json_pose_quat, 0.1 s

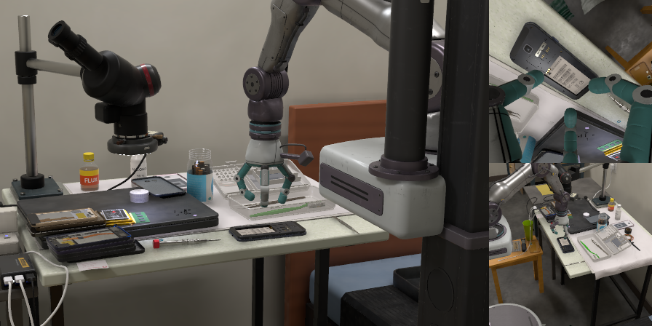R 435 123 66, 0 0 -100, -12 99 0, 50, tips 0 -39 120, 24 14 112, -24 14 111. Camera -927 733 501, 90 -37 -23, -38 -92 1
{"arm": {"position": [0.435, 0.123, 0.066], "rotation": [0.001, -0.061, 0.998, 0.000], "gripper": 0.050, "thumb": [0.000, -0.039, 0.120], "index": [0.024, 0.014, 0.112], "middle": [-0.024, 0.014, 0.111]}}

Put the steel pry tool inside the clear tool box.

{"arm": {"position": [0.435, 0.100, 0.065], "rotation": [-0.002, -0.137, 0.991, -0.001], "gripper": 0.034, "thumb": [0.000, -0.027, 0.111], "index": [0.018, 0.011, 0.111], "middle": [-0.019, 0.011, 0.111]}}
